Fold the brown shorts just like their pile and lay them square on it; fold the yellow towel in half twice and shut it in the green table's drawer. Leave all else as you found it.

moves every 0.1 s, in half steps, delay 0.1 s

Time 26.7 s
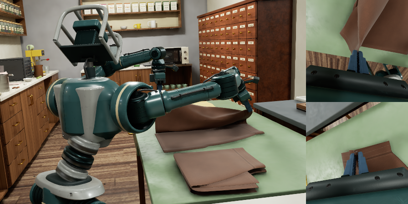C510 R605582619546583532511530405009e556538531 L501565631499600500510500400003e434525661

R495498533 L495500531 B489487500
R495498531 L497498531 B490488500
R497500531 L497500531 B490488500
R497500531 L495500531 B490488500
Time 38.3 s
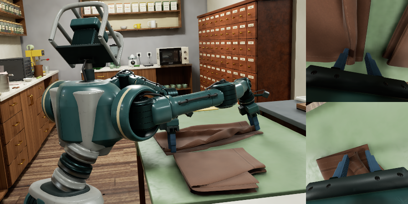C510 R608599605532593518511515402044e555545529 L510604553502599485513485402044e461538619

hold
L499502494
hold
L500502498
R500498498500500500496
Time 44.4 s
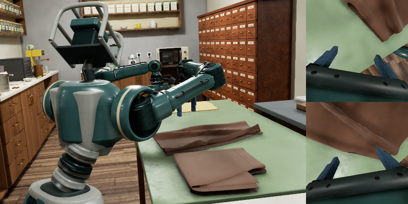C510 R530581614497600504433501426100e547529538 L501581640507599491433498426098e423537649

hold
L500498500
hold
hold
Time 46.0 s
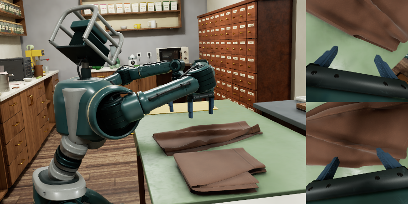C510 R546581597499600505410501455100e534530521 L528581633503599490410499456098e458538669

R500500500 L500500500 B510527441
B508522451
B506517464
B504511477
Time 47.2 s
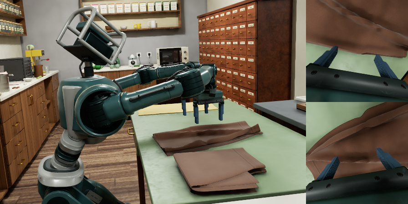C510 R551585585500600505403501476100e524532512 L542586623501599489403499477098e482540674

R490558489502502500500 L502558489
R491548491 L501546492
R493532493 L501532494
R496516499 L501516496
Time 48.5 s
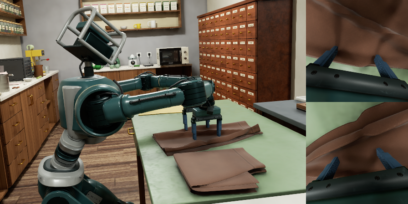C510 R548601582499600506403500477100e525539508 L543602621501599490403499477098e484547673

R500512500 L500512500
R500512500 L500512500
R500512500 L500512500
R500512500 L500512500
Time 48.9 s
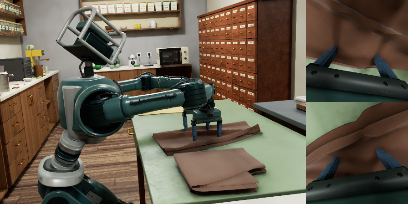C510 R548604582499600506403500477100e525540508 L543604621501599490403499477098e484548673

R500512500 L500512500
R500512500498500500500 L500512500
R500500500500500500500 L500500500
hold
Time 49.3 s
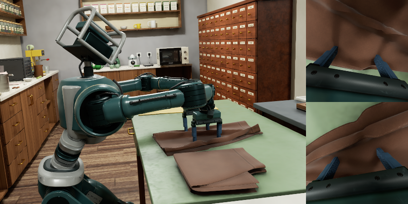C510 R548605582499600505403500477100e525541508 L543605621502599490403500477098e484549674

hold
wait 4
R500500498498500500500 L500504500
L500506498
R502502500 L500506498
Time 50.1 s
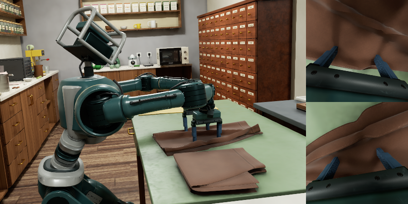C510 R548604582499600505403500477100e525540508 L543605621501599490403499477098e484549673

L500508498
hold
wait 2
R502502498
R503502491
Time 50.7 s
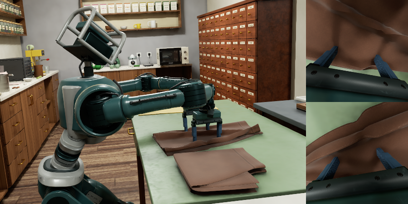C510 R548604582499600505403500477100e525541508 L543605621502599490403500477098e484549673

R504502487498500500500
R504502485
R504502485498500498500 L500508500
R505502483498500498500
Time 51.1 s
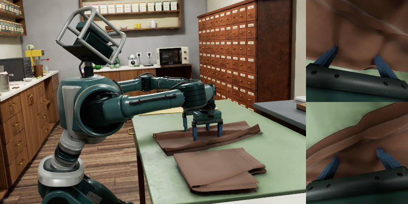C510 R548604580499600504403500477100e525540507 L543605621502599490403500477098e484549673

R506502485
R504502485498500500500
R504502485496500501500
R504502485
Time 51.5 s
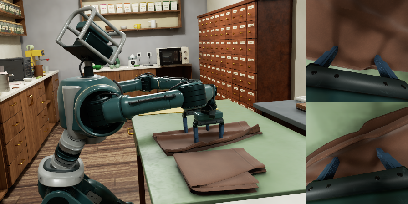C510 R549604577500600503403500477100e524540504 L543605621502599490403500477098e484549673

R506502487498500498500
R506502487498500498500
R504502489
hold
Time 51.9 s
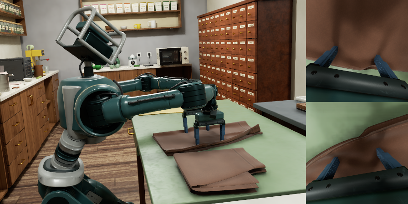C510 R550604574500600501403500477100e524540503 L543605621502599490403500477098e484549673

hold
hold
hold
R500504500 L500508498502500502500
R500506500 L500510498
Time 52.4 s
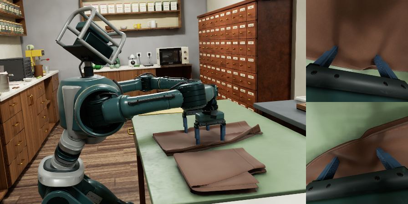C510 R550604573500600501403500477100e524540502 L543605621502599490403500477098e484549674

R502508500 L500510498503502504500
R502508500 L500510500505502503500
L500510500505500503500
R500510498498500500492 L500510500504500501494
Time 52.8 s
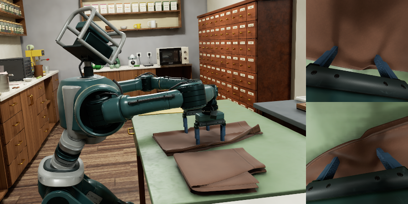C510 R550605573500600501403500477100e524540503 L543605621501600493403500477098e485548672

L500510500504500501500
R502510498500500500490 L500510500505500503490
R502510500500500500493
L500508500500500502497
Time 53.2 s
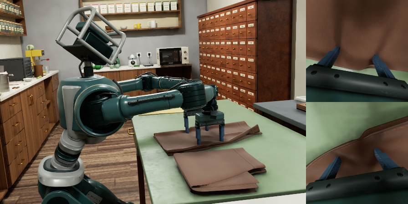C510 R550605573500600501403500477087e524540503 L543605620501600496403500477088e485548671

hold
R500508500500500500493 L500510500500500502493
hold
R502510500500500500493 L500510500500500502493
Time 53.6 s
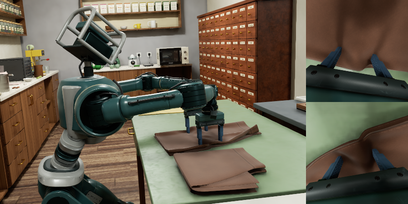C510 R550605573500600500403500477080e524540503 L543605620501600496403500477080e486548671

hold
R500510500500500500493 L500508502500500502493
hold
R500510500500500500492 L500510500500500500493
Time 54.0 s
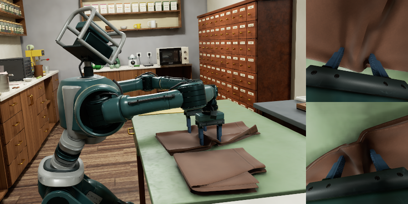C510 R550605573500600501403500477067e524540503 L543605620500600497403500477067e486548671

hold
R502508500500500502494 L498510502500500502493
hold
R500510500498500500492 L500510502500500502492
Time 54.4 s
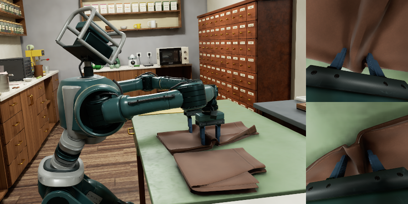C510 R550605573500600501403500477054e524540503 L543605620501600497403500477054e486548671

hold
hold
hold
R500510500500500502493 L500510500500500502493
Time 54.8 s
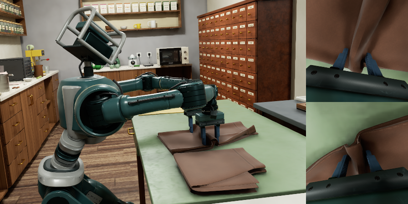C510 R550605573500600500403501477047e524540503 L543605620501600497403500477047e486548671

hold
R500508498500500502493 L500510502500500500493
hold
R500510500500500500493 L500508502500500502493
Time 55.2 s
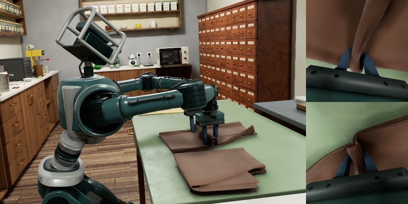C510 R550605573500600501403500477035e524540503 L543605620501600497403500477034e486548671

hold
R500510498498500502490 L500510500500500502490
R500510498498500502490 L500510500500500500490
R498512498498500502490 L498510502500500500490
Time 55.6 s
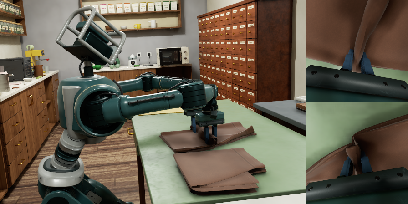C510 R550605573500600501403501477021e524540503 L543605620500600497403500477020e486548671

R498510498
R500510498500500502503 L498510500500500502507
R502502500500500500500 L502502500500500500500
hold
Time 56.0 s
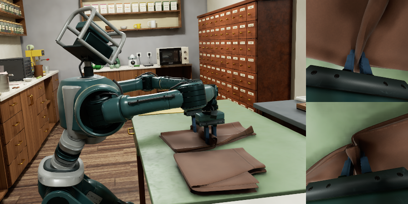C510 R550605573500600501403500477020e524540503 L543605620501600497403500477018e486548671

hold
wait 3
R500506500 L500504500
R500506500500500500494 L500506500500500500494
hold
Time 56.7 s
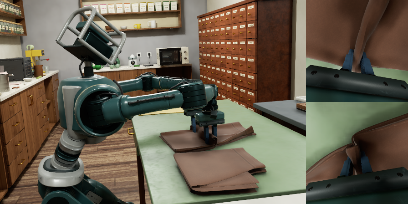C510 R550605573500600501403501477020e524540503 L543605620501600496403501477020e485548671

R502506500 L502508502
hold
R500508500500500500493 L500506500500500502495
hold
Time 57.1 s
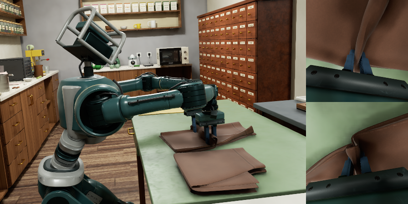C510 R550605573501600501403501477016e524540503 L543605620501600496403501477012e485548671

L500508500
L500508502500500500500
R500506500500500502492 L500508502500500500494
L500508502500500500494
R500508500498500502493
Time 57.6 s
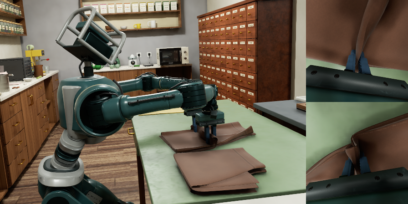C510 R550604573501600501403501477015e524540502 L543605620501600496403500477008e486548671

R500508500498500500493
R500508500500500500493 L502506502
hold
hold
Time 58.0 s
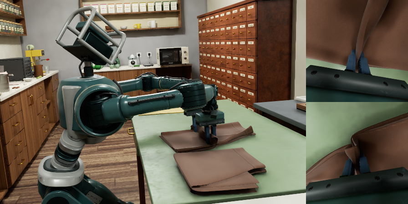C510 R550604573501600501403501476014e524540503 L543605620501600496403501477008e485548671

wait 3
R500500498 L500500502
R500490498 L500490502
R500478500498500502500 L500476502
R500466500 L500464500502498500500
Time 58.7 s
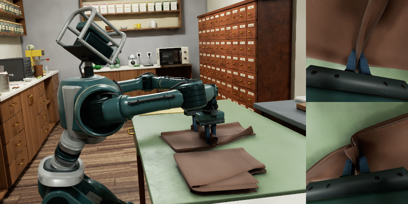C510 R550604573501600501403501476013e524540502 L543605620501600496403500477008e485548671

R500460500 L500460500
R500460500 L500460500502500502500
R502460500 L500460502
R500460500 L500460500
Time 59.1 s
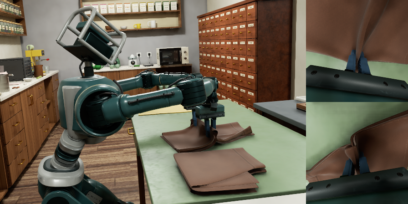C510 R550597573500600500403500476012e524537503 L543598620501600497403500477008e486544670

R500460500498502500500 L500462500
R500460500 L500460500
R500462500 L500460500502500500500
R500462500500500502500 L500462500e501474492
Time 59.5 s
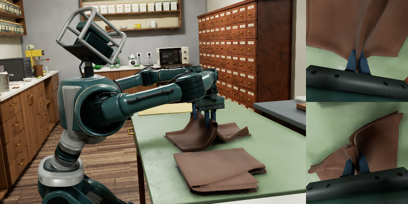C510 R550588573500600500403500477012e523533503 L543588620501600497403500477008e486541669

R500468500 L500470500
R500478500 L498478500500500502500
R500488500 L500488500
hold
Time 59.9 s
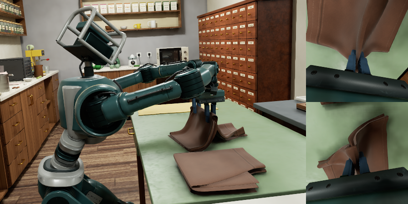C510 R550581573499600500403499477012e522530504 L543582620500600498403500477008e486537668

L500500502
hold
R500500500
L500500500
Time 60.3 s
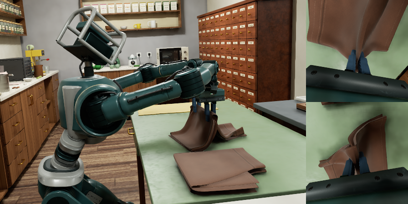C510 R550580573499600500403499477012e522530504 L543581620500600498403499477008e486536668

hold
R500492500500500498500 L500492500502498498500
R502476500501500496500 L500476500501498496500
R504456501501500492500 L502456502503500493500
R506440501502500489500 L507440503505500491500
R511432502502500488500 L511432502504500489500
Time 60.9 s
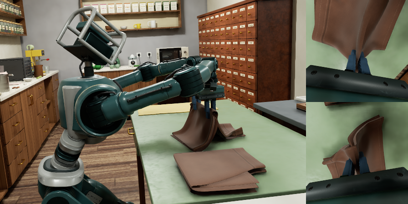C510 R551576573502600500403502477012e521528504 L544576620503600499403502476008e485534668

R514432502502500488500 L514432502504500487500
R517434503502498488500e487464506 L517434503504500487500e494462487
R519436505504498485500 L519436505504500487500e494464487
R525438506503500483500 L523438506506500485500e494466485
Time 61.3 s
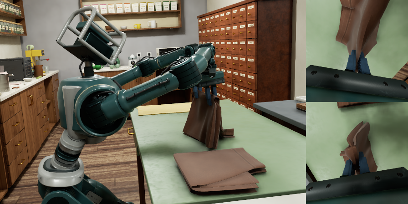C510 R554562574511599502403511477012e519521505 L547562621511599502404511476008e484527665

R534438509505500481500 L533438507505500481500e494470485
R542438509505500479500 L544438509504500477500e497472482
R551438512506500477500 L550440510504500477500e500474478
R557446515504500477500 L555448513506500477500e502478475
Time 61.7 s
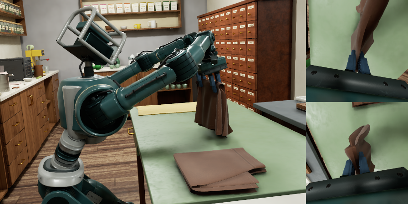C510 R561548576524597506406524477012e517515507 L553549623524597506406525477008e484520662

R559456515504500477500 L559456513506500477500
R559466515506500477500 L561464514504500477500
R559472513506500477500 L561472513504500477500
R559478515505500479500 L561478513506500477500
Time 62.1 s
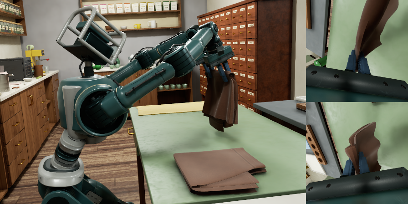C510 R573539579539592509411540478012e516513512 L566540626539592510411540478008e485517656

R561482514505500479500 L561482514506500477500
R563486516506500477500 L563484514504500477500
R565488516506500477500 L565486514504500477500
R559490515505500479500 L561490513505500479500
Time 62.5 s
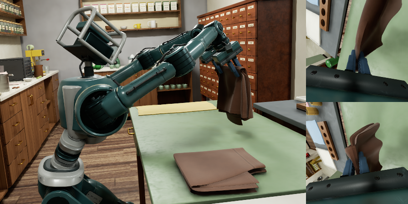C510 R586535582553584513418554480008e516513516 L578536629553584513418554480008e487518652

R548492510503500483500 L549494512503500483500
R530494507504500489500 L532494507502500489500
R512498502 L512496502501500494500
L502498500
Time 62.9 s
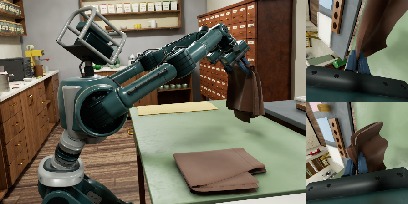C510 R596534584562577515425564482009e517515520 L589534632562577515425563482008e489519647

hold
hold
R500498500
hold
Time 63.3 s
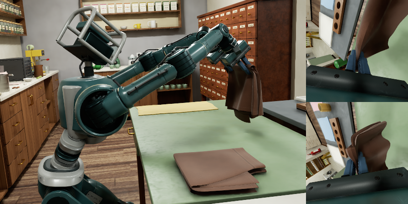C510 R596534584562577515425564482009e517515520 L589534632562577515426564482008e489519647

hold
hold
hold
hold
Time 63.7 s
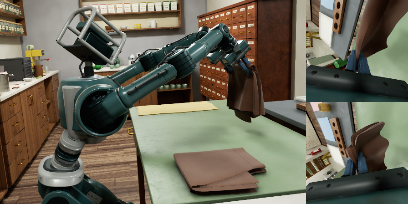C510 R596534584562577515425564482009e517515520 L589534632562577515426564482008e489519647

hold
hold
hold
hold
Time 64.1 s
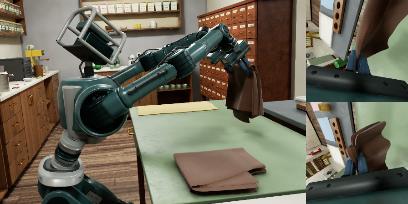C510 R596534584562577515425564482009e517515520 L589534632562577515426564482008e489519647

hold
hold
hold
hold
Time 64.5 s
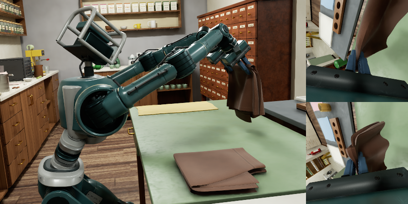C510 R596534584562577515425564482009e517515520 L589534632562577515426564482008e489519647

hold
hold
hold
hold
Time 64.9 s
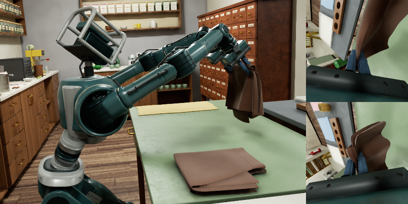C510 R596534584562577515425564482009e517515520 L589534632562577515426564482008e489519647

hold
hold
hold
hold
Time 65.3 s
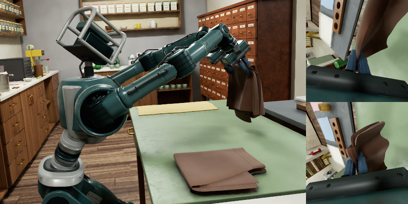C510 R596534584562577515425564482009e517515520 L589534632562577515426564482008e489519647

hold
hold
hold
hold
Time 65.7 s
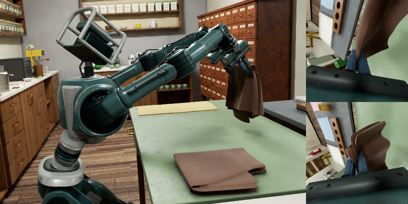C510 R596534584562577515425564482009e517515520 L589534632562577515426564482008e489519647

hold
hold
hold
hold
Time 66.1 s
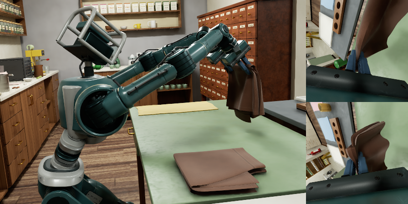C510 R596534584562577515425564482009e517515520 L589534632562577515426564482008e489519647

hold
B500499500
B499497500
B498493499
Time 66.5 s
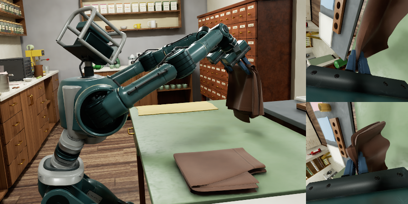C510 R596534584562577515425564482009e517515520 L589534631562577515426564482008e489519647

B496488498
B495484497
B493481497
B493478497
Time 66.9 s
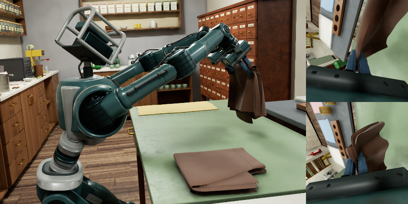C510 R596534579562577515425564482009e517515515 L589534626562577515425564482008e489519642

B492475497
B491472496
B489469495
B489466495
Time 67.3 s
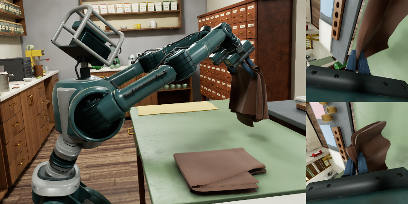C510 R595534566562577514425564483009e515515503 L589534614563577514425564483008e489519631

B488464495
B488463495
B487462495
B487461495
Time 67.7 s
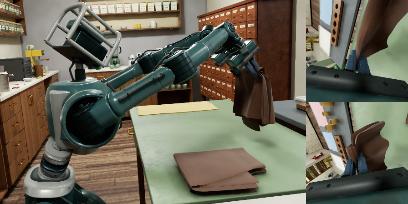C510 R594534548563577513425564484009e513515486 L588534595563577513425564484008e489519614

B487460494
B487460494
B487461494
B487462494
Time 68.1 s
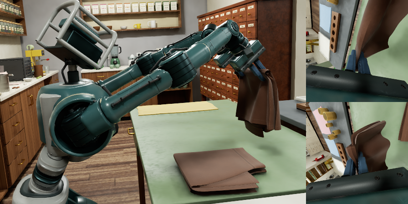C510 R592534527563577512425564485009e510515467 L587534575563577512425564485008e488519595

B487463495
B488464495
B489466495
B490468495
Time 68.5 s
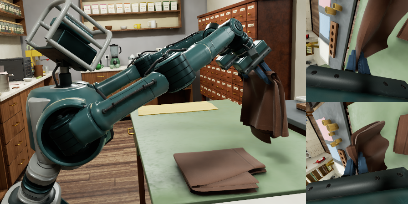C510 R590533508563577511424564487009e507515449 L586534556563577511425564486008e487519578

B490471496
B491473496
B492477497
B494480497
